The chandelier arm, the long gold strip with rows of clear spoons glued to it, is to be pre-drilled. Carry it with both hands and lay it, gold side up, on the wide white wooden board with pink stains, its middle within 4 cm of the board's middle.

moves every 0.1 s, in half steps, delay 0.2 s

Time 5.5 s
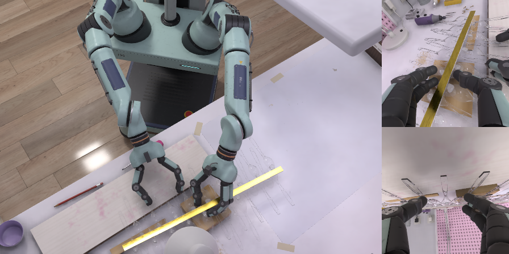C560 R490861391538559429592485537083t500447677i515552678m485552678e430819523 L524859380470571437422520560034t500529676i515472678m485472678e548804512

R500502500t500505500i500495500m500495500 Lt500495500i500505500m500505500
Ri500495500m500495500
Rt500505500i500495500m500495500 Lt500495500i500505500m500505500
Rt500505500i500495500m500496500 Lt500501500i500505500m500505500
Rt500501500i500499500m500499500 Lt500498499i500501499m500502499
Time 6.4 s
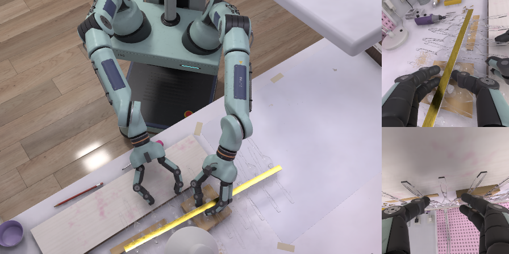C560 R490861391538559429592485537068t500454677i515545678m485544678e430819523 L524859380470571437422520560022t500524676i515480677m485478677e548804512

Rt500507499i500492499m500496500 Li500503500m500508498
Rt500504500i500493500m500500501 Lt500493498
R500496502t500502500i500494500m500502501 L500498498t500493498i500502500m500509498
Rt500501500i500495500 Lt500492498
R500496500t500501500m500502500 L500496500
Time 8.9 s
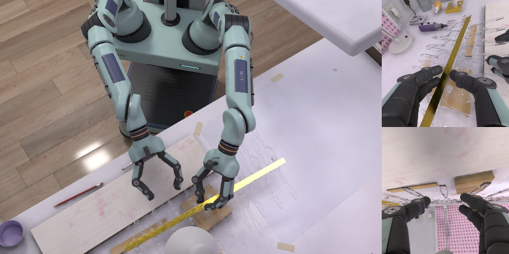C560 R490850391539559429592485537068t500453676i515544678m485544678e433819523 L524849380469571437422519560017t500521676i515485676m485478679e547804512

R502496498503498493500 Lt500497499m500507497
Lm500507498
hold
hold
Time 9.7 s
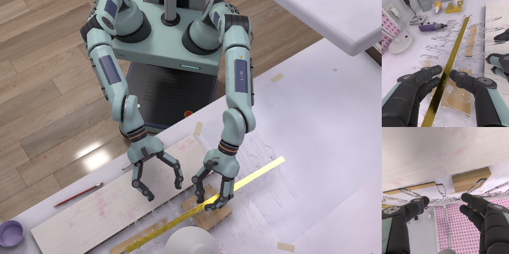C560 R490850390542558430590479537071t500451676i515545678m485545678e432821522 L524849380469571437422519560017t500521676i515484677m485479678e547804513

Rt500503500i500499500m500499500
Rt500507500i500499500m500499500 Lt500498500m500505498
Rt500510499i500497499m500497499
hold
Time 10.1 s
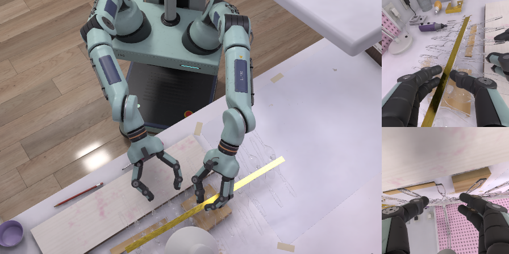C560 R490850390542558430590479537068t500451676i515542678m485541678e432821522 L524849380469571437422519560017t500521676i515484677m485479678e547804512

Rt500509499i500494499m500495499
Ri500493499m500496500 Li500499500
Ri500492499 Lm500505498
Rt500508499m500498500 Lt500499500m500505499
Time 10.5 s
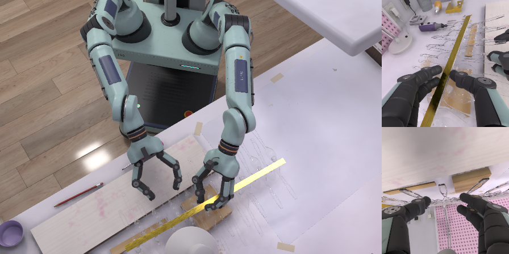C560 R490850390542558430590479537062t500456676i515542678m485538677e432821522 L524849380469571437422519560018t500520677i515484677m485477679e548804512

Li500499500
Rm500499500
R496498501 L494498501
R488494502t500507499 L486494502
R476492504498498500500 L475490506498498500500t500500499m500504498
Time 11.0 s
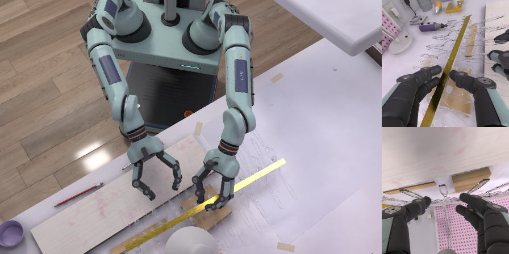C560 R490849390542558430590479537060t500456676i515542678m485535677e432821522 L524849380469571437422519560018t500520677i515482677m485477679e548804512

R463492506496498501500 L463488508494498501500m500504499
R449492509494498501500i500493499m500501500 L447488511492498501500
R437492511492498499500t500506499 L435490513490498502500t500498500i500501500m500507498
R423494511490498500500t500506500 L425492515490496500500t500494498i500503499
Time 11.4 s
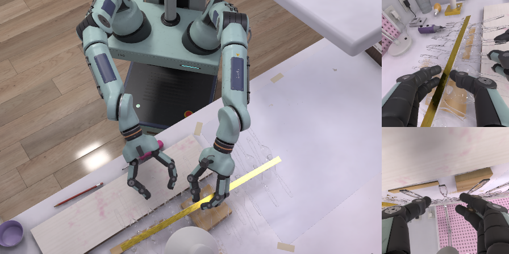C560 R486848391542557430590480538060t500456676i515542678m485535677e428818524 L519848381469569435422520559019t500521676i515482677m485477679e545802514

R415496513490496500500t500504500i500493499m500499500 L420496516492496499500t500500501i500499501m500501500
R413498513494496501500i500500501m500501501 L416496517494498501500m500498501
R413500511496496501500t500497501i500505501m500505501 L418500516496498501500
R417500510m500505501 L420502516498496500500
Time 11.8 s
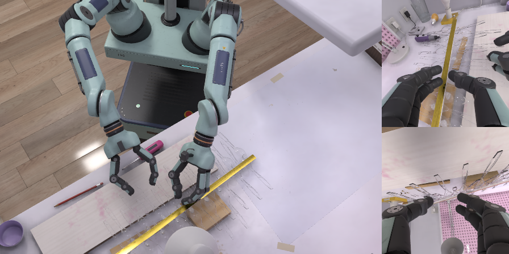C560 R470847393543552427590483541051t500462676i515535677m485535677e412814529 L503846383470565430421523556012t500518675i515483677m485483677e538797520

R444504507 L445500509i500499500
L480500503
R504500499
hold
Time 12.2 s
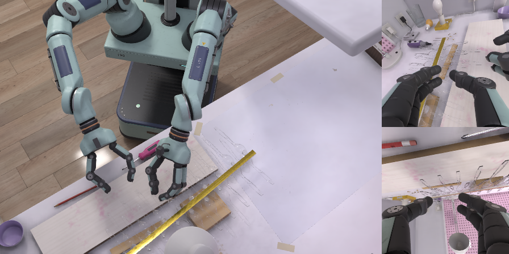C560 R453847396545551426589484543058t500459677i515539678m485540678e400815533 L487846386471563428419524554016t500520677i515482678m485481678e528796522

L498500500
hold
R502500502
hold
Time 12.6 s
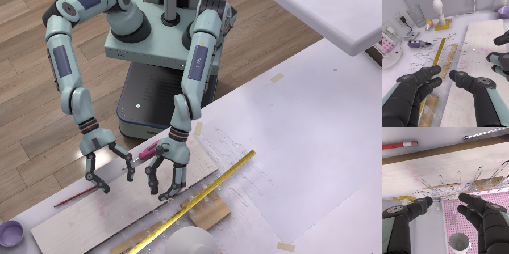C560 R454847396545551427589484543058t500459677i515540678m485540678e400815532 L488846386471563428419524554017t500520677i515481678m485481678e529796522

R500498500
hold
hold
hold
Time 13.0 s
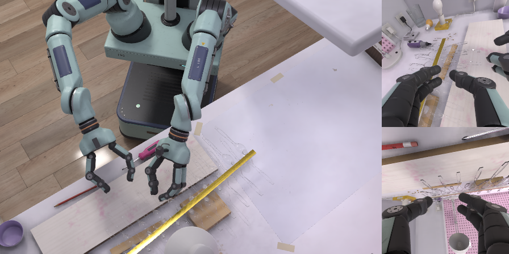C560 R454847396545551427589484543058t500459677i515540678m485540678e400814533 L488846386471563428419524554017t500520677i515481678m485481678e529796522

R500500500 L500500500
hold
Re496492501 Le500490498
Re494484499 Le502482498
Re494482499 Le502478498
R500504500e494482499 L500502500e502478498
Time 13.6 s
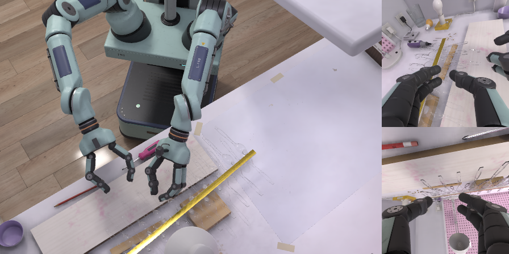C560 R454847396545551427589484543058t500459677i515540678m485540678e400814532 L488846386471563428419524554017t500520677i515481678m485481678e529795522

Re491480497 Le501474496
Re491476497 Le503472495
Re491474497 Le503470493
Re491472495 Le503468493
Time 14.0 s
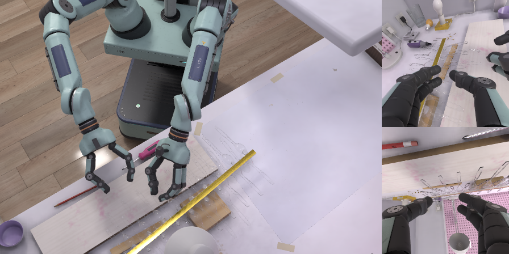C560 R454847395545551427589484543058t500459677i515540678m485540678e399810532 L488846386471563428419524554017t500520677i515481678m485481678e529790522

Re491472495 L500502500e503466491
Re491472495 Le503466491
Re491472495 Le503466491
Re493472495 Le503466491
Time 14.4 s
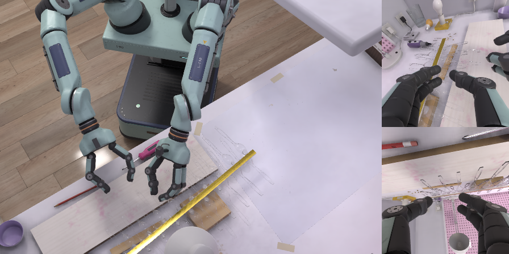C560 R454847395545551427589484543058t500459677i515540678m485540678e397804531 L488847386471563428419524554017t500520677i515481678m485481678e530783520

Re493472495 Le504468489
Re493474493 Le504468489
Re493474493 Le504468489
Re493474493 Le504468487
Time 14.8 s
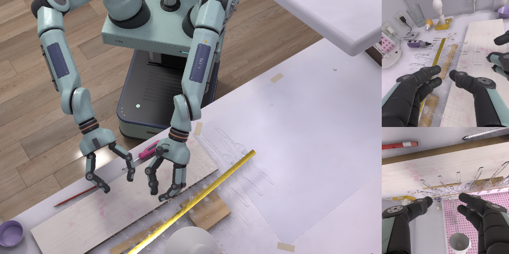C560 R454847396545551427589484543058t500459677i515540678m485540678e395798530 L488847386471563428419524554017t500520677i515481678m485481678e530776518

Re495474493 Le506470487
Re495476495 Le506472489
R500498502e495480495 L500498502e504476489
Re497484496 Le505480491
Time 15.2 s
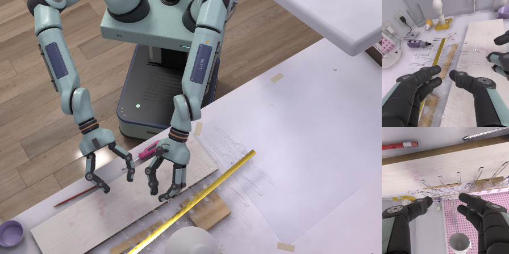C560 R454847395545551427589484543058t500459677i515540678m485540678e394792528 L488847386471563428419524554017t500520677i515481678m485481678e531769515

Re497486496 L500498500e503484491
Re497488496 Le503486493
hold
R500498500e500494498 Le502492498
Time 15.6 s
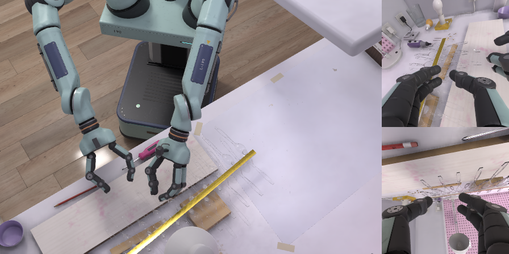C560 R454847396545551427589484543058t500459677i515540678m485540678e393789527 L488846386471563428419524554017t500520677i515481678m485481678e532765513

R500498500
hold
hold
hold
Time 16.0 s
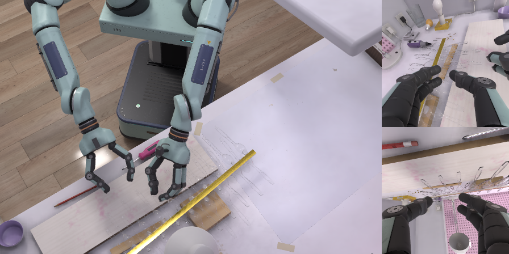C560 R454847396545551427589484543058t500459677i515540678m485540678e393787527 L488847386471563428419524554017t500520677i515481678m485481678e532763512

hold
L509498490502496500500t500503500i500498500m500497500
L519500479504492499500t500506500i500494500m500494500
L534504462508488499500t500508500i500492500m500492500
L546504449510482500500
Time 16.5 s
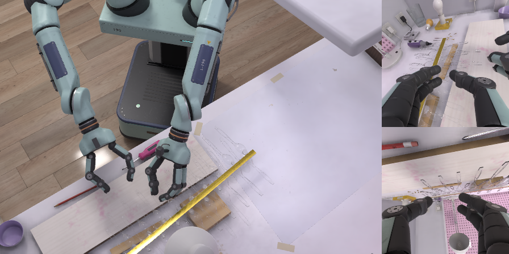C560 R454847396545551427589484543058t500459677i515540678m485540678e393787527 L488846385472564428419524553018t500521677i515481678m485481678e531763512

L544504450510480500500
L536506459510482498500
L522508474506488497500
L510508486504492497500
